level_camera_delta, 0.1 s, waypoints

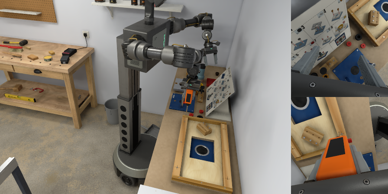R 301 777 1145, 1 100 2, -95 0 32, 42. L 513 693 1478, 20 87 -46, -92 0 -39, 80. Base. Camera 1064, 1 56 83, 100 -2 0

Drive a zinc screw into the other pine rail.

R503501501500501501490 L504503500500500500500 B552501517
